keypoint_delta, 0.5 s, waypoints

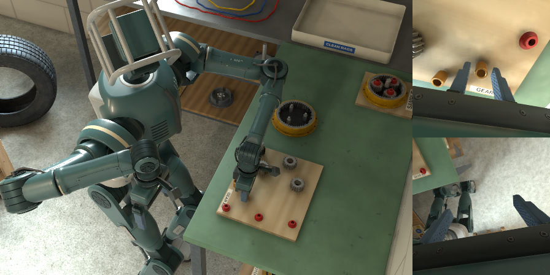R -155 1165 761, 0 100 0, -43 0 -90, 110. L 108 1464 1007, 0 100 1, -35 1 -94, 38. Base. Camera 1500, -1 76 65, 100 2 0

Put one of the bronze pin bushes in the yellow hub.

R500500500 L500500500510500526490500474 B500500500
